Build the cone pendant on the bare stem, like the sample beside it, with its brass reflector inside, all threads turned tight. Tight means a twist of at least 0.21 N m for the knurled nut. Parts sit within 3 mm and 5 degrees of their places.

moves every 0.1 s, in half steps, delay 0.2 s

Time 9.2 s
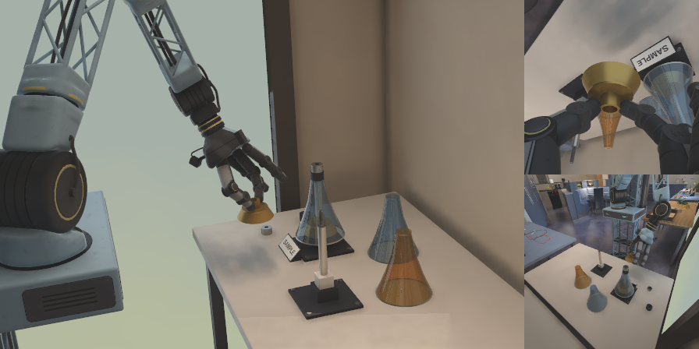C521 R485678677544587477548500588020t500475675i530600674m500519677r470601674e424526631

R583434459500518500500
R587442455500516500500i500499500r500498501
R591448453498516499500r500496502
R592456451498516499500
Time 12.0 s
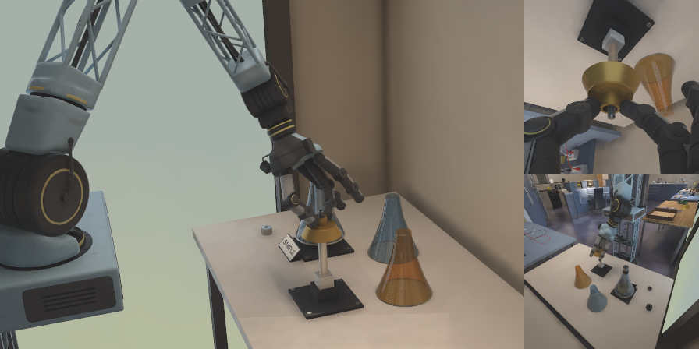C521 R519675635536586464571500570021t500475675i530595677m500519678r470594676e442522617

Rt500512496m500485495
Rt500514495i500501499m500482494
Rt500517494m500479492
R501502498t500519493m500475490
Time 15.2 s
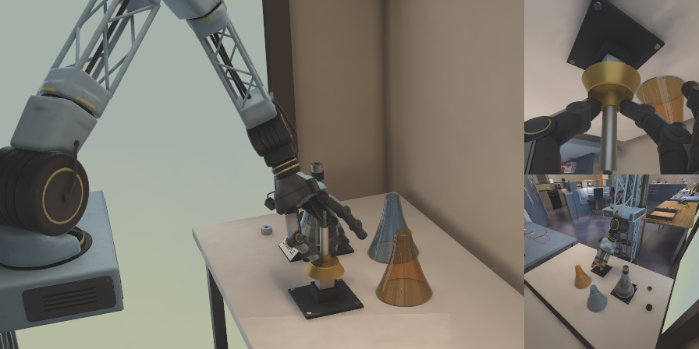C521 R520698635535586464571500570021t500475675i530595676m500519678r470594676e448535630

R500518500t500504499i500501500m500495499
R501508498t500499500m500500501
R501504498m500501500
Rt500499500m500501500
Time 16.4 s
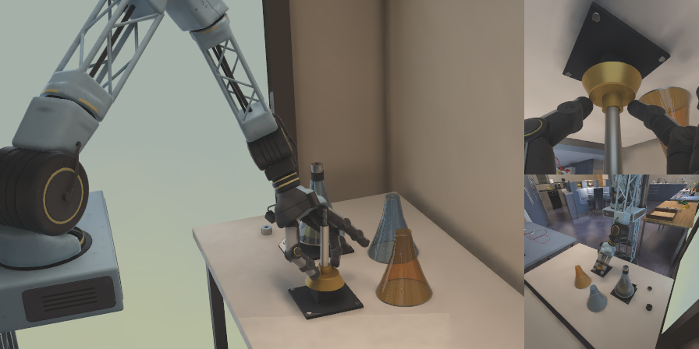C521 R520704635535586464571500570050t500461676i530612667m500535678r470611667e450541636

Rt500503500m500495500r500508494
Ri500504497m500494500
Rm500496500r500502498
hold
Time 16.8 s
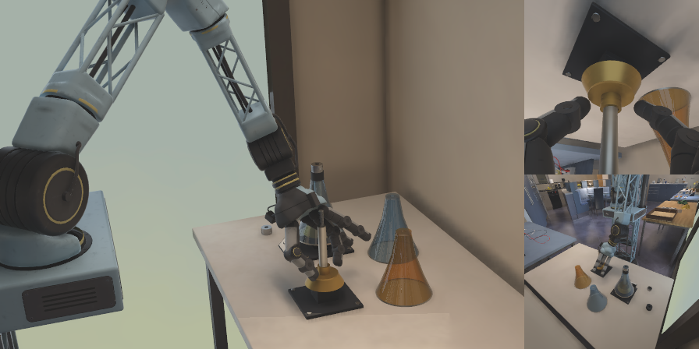C521 R520704635536586464571500570054t500461676i530624658m500538678r470623658e450541636

R494486506i500501499
R486466513
R477440524503498504500i500502498
R471418534506496506500
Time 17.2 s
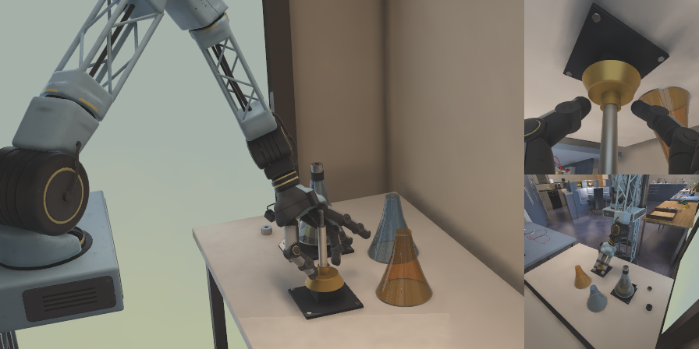C521 R519703635536586464571500570051t500461676i530623658m500536678r470624657e449541635

R478404547508492509500
R487400555509490512500t500499500m500501500
R509406562510490515500m500502500
R528416569512488516500
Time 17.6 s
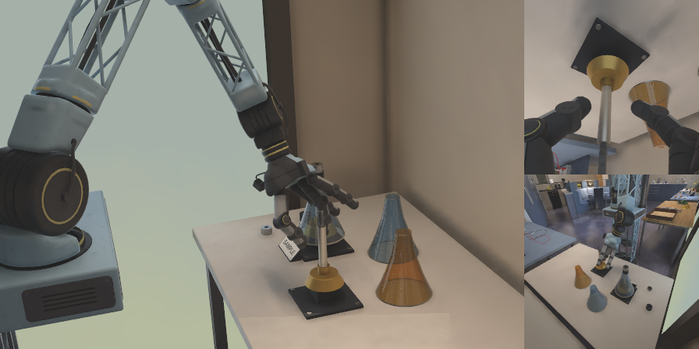C521 R514686643533589470568500573051t500461676i530623659m500536678r470624657e445529625

R552432575514486517500
R570448576514486520500
R585466573516486520500
R594480569516486520500
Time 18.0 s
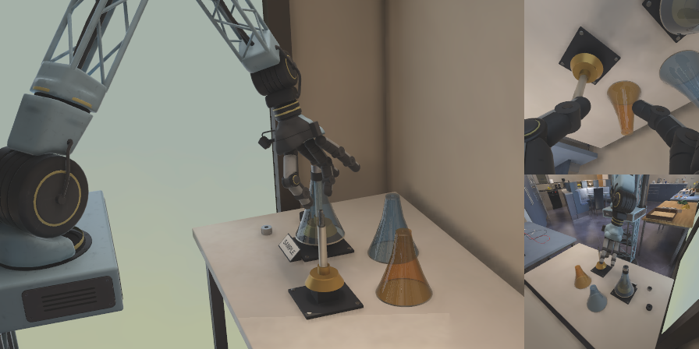C521 R521670658526594480561500579053t500461676i530623659m500537678r470624657e449521612

R601496566514484520500
R604506563513484519500
R605518559513486519500
R605526554511488518500
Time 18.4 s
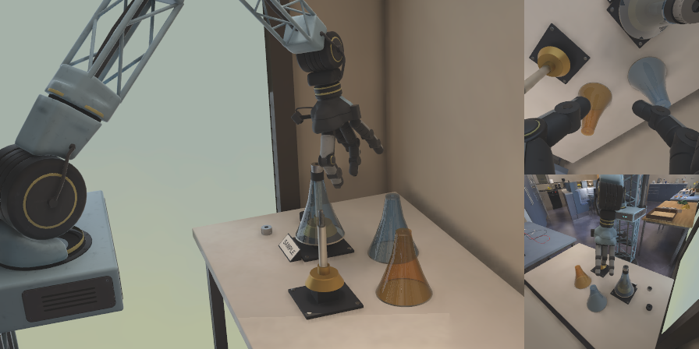C521 R539666672514599491552501585053t500461676i530623659m500537678r470624657e466529608

R597534548510490515500
R587540542508492511500
R560542527506494506500
R535542515505496503500
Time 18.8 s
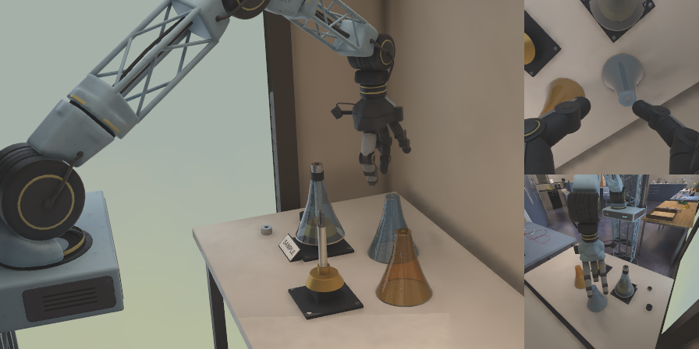C521 R559671683502600497545501589053t500461676i530623659m500537678r470624657e485548609

R513530505
R505514498
hold
hold
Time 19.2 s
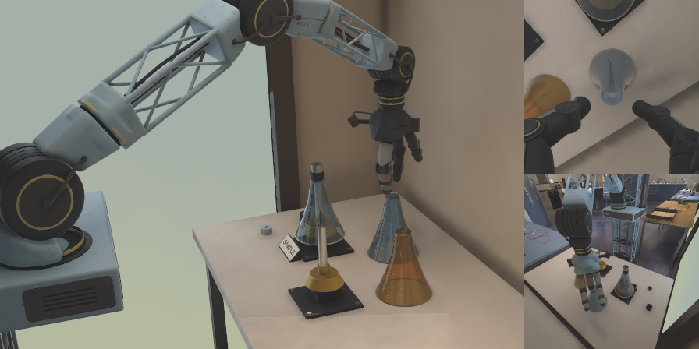C521 R565678686499600500542500591053t500461676i530623659m500537678r470624657e492561611

R502514501
R501530503
R501546503
R500550500t500501500i500502498m500498500
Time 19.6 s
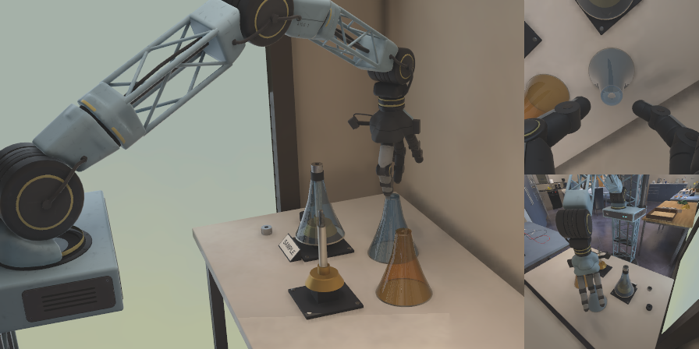C521 R566680686500600500543500590053t500461676i530623659m500537678r470624657e492561611

R499544497t500505500m500495500
R500532500t500508500m500492500
R500518500t500511500m500489500
R500510500t500502500m500497500
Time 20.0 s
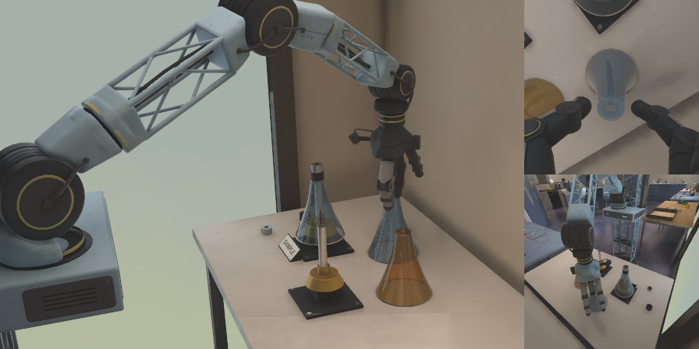C521 R566689686500600500543500590048t500463676i530622659m500534678r470624657e494566613

Rt500509498i500500499m500486496r500496504
Rt500516495i500497502m500476491r500493506
Rt500522492i500494505m500467486r500493506
Ri500494505m500469487r500492506
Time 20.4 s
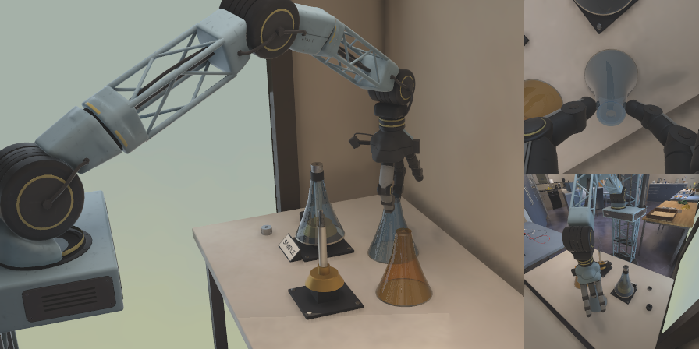C521 R566691686500600500543500590034t500469675i530620661m500527677r470623658e495567614

R500498500t500523492i500495503m500468486r500492506
R500492500i500496503m500468487r500492506
R500482500i500496502r500492505
R498460499i500494504r500492505
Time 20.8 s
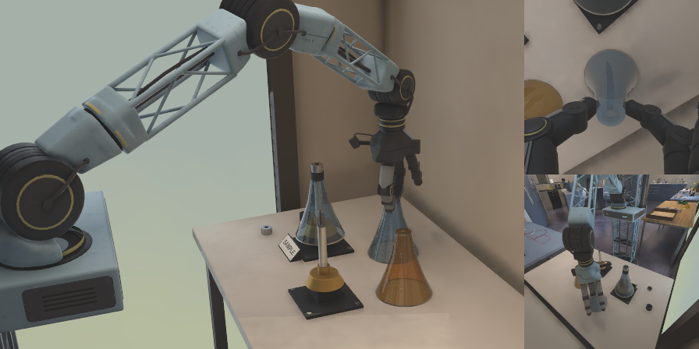C521 R566691686500600500543500590031t500471675i530611668m500526677r470613666e495567614

R496438495t500521493i500496502m500467486r500492505
R489414487i500495503r500492505
R483400477
R475396467500498500500i500496502
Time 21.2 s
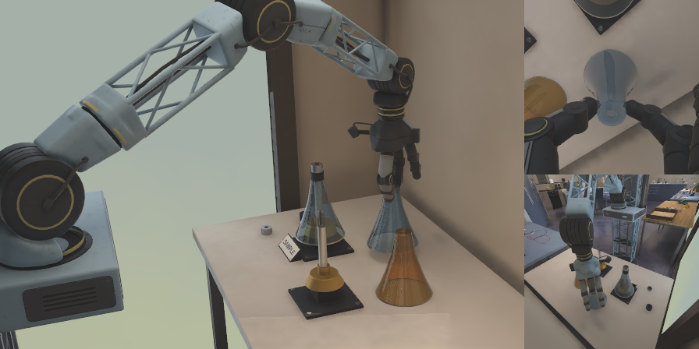C521 R565682686500600500543500590031t500471675i530605671m500526677r470604672e493563612

R467402461
R460408452499498502500e465420448
R456412448499498502500i500497501
R453418441499498502500
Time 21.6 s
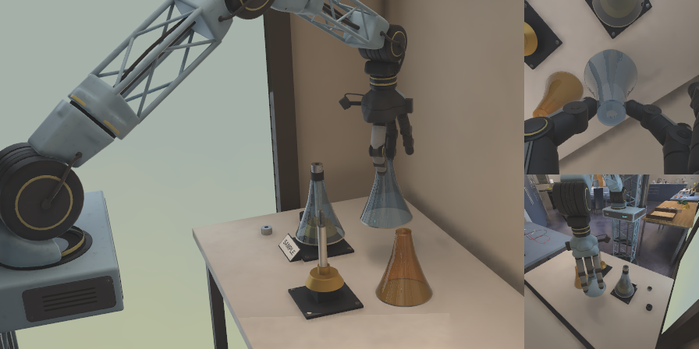C521 R560662679501600501542499591031t500471675i530601674m500526677r470599675e487547605

R448422438499498502500i500496502
R445428435499498502500i500496502
R442434431499498502500
R440440427499498502500
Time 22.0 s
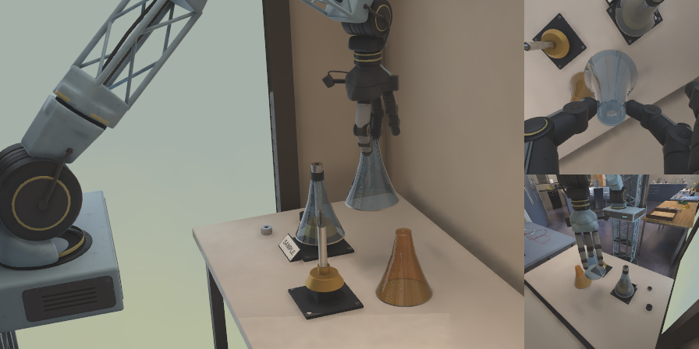C521 R550646667501600501540499592031t500471675i530598675m500526677r470599675e477531594

R439446424499498502500
R437452424499498502500
R437458421
R435470424498498503500
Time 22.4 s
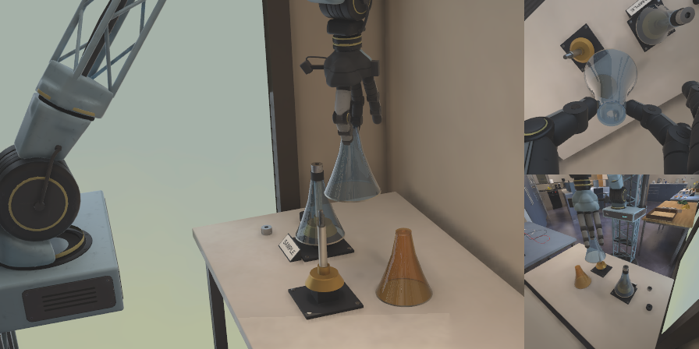C521 R537635652501600501539499592031t500471675i530595676m500526677r470599675e464516582

R438484426
R451506440499498502500
R464526457
R482554479
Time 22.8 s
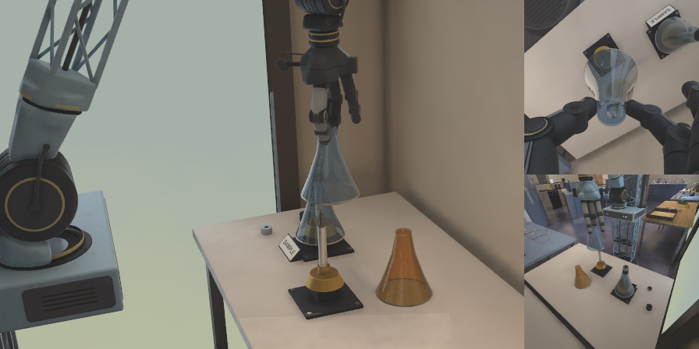C521 R525630637500600500537499593031t500471675i530595676m500526677r470599675e449506572

R493576492
R500586500
R500582500
R500566500
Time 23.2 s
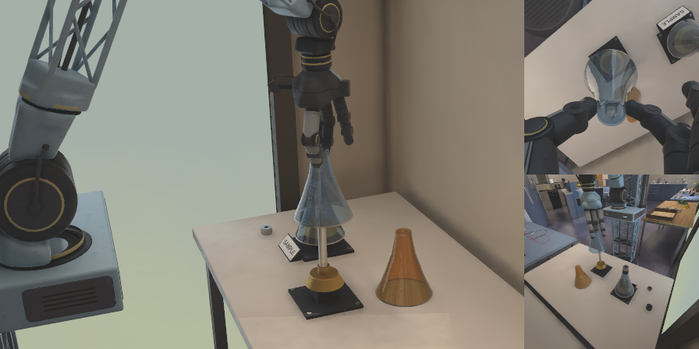C521 R521642633500600500537500593031t500471675i530595676m500526677r470599675e449506571

R498550499
R498524499
R498506499
hold
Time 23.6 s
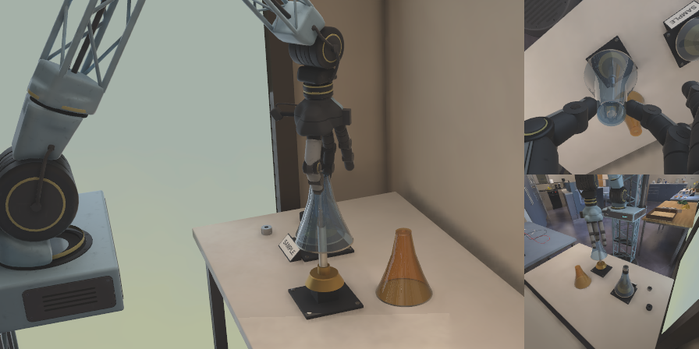C521 R521655633500600500537500593031t500471675i530595676m500526677r470599675e457510574

hold
R499514502
R495532504
R495552504
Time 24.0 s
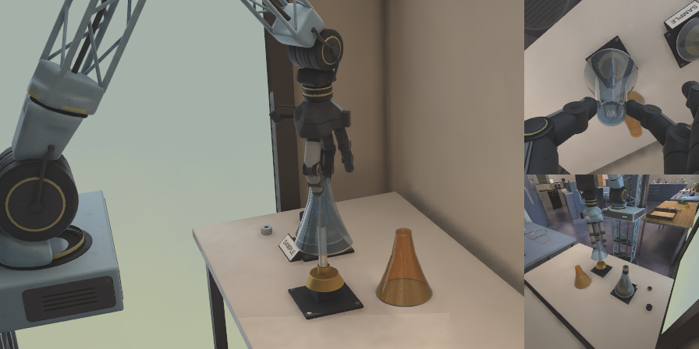C521 R521655633500600500537500593031t500471675i530595676m500526677r470599675e457510574

R495562504
R497560501
R497550501
R500534500
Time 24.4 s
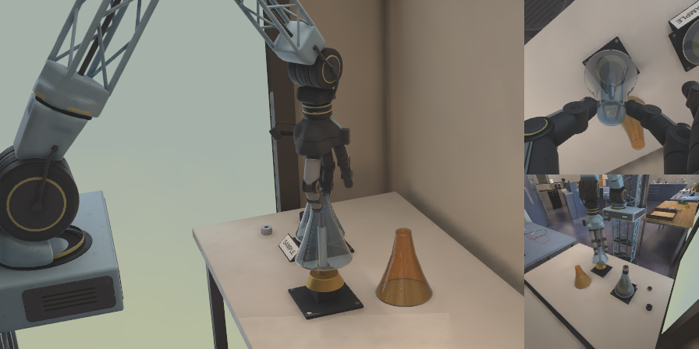C521 R520666634500600500537500593031t500471675i530595676m500526677r470599675e462514578

R498524499
R500514500
R500510500
R500506500
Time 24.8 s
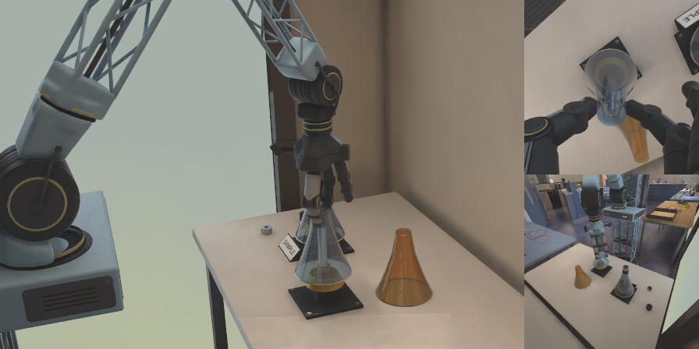C521 R520674634500600500537500593031t500471675i530595676m500526677r470599675e466517580

hold
hold
hold
R500516500
R500534500
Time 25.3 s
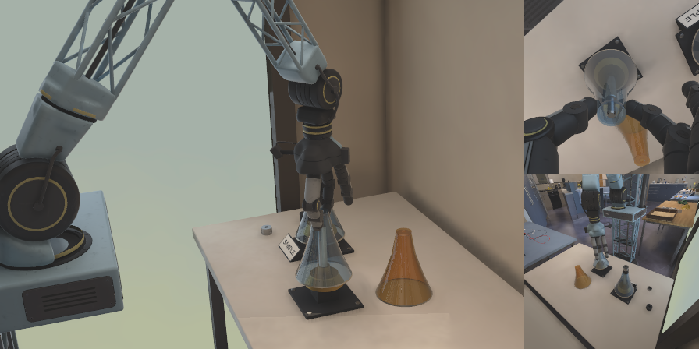C521 R520675634500600500537500593031t500471675i530595676m500526677r470599675e467518581

R500540500
R500528500t500516495m500475491
R499516497t500506499m500491498
Rt500499500m500500501
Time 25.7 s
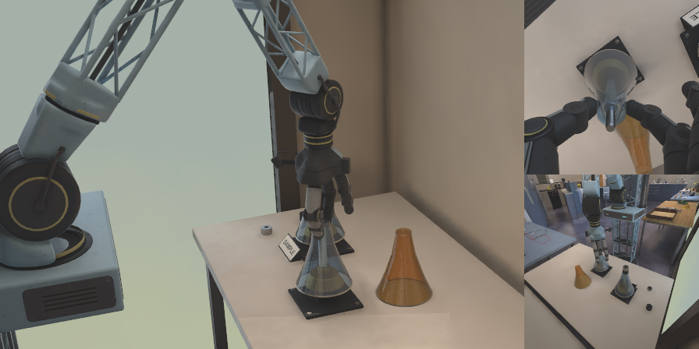C521 R520681634500600500537500593031t500471675i530595676m500526677r470599675e470521583

Rm500501500
R498502499t500499500
Rm500500499
Rt500497500m500502500
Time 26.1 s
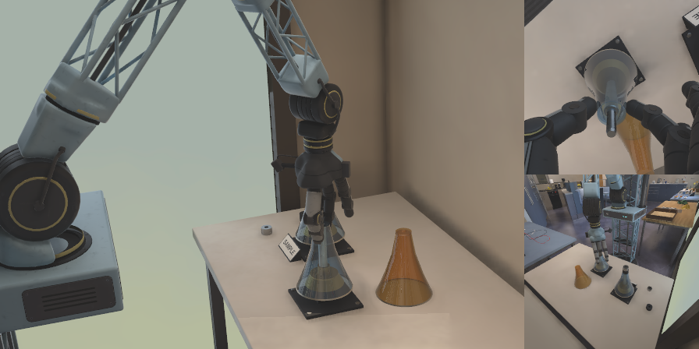C521 R520682634500600500537500593036t500469675i530595676m500528678r470599675e471522584

Rt500494500i500510495m500506500r500508495
Rt500493500i500517491m500507500r500514491
Rt500496500i500522486m500505500r500519487
R500496500i500518487m500502500r500515489
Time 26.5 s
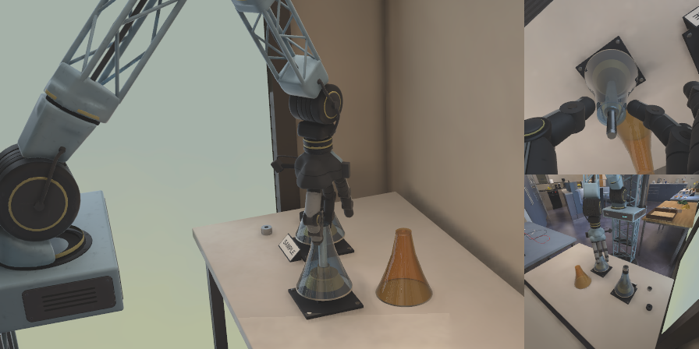C521 R520683634500600500537500593043t500466676i530600674m500532678r470603673e471522584

R500476500r500512491
R500452500i500508493r500507494
R500422504500502500500i500505496r500504496
R500404509500504500500r500501499
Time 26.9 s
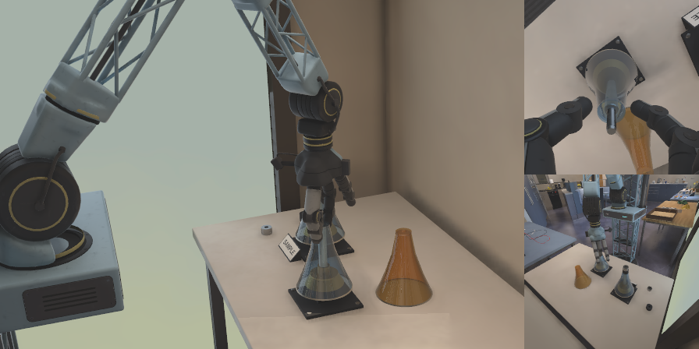C521 R520680634500600500537500593048t500463676i530620661m500535678r470622659e470521583

R500392521500506500500
R499390530499506502500r500503497
R498396545499506502500r500504496
R498406561500506500500r500504496
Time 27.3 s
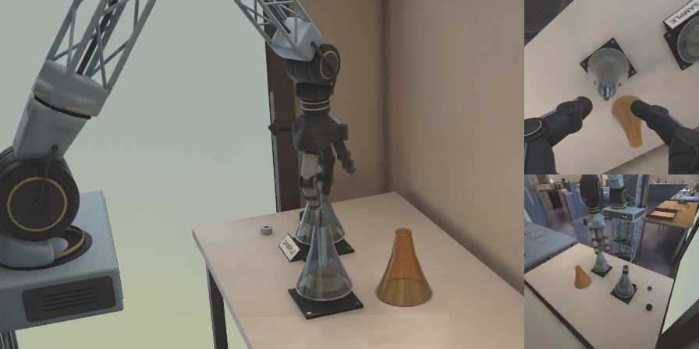C521 R520660637500600500540499592048t500463676i530625657m500535678r470622660e461513578

R495422582500506500500
R495442598499508502500
R496468608499508502500
R495490612500508500500
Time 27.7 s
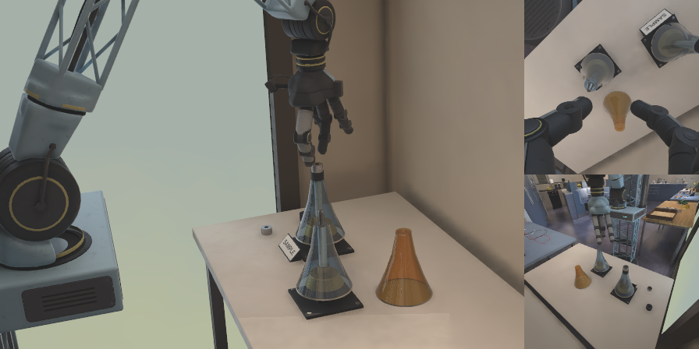C521 R519642650500600500544500590048t500463676i530625657m500535678r470621660e453510579

R493508615500508500500
R493522615500508500500
R495536612501508498500
R493542606503508499500
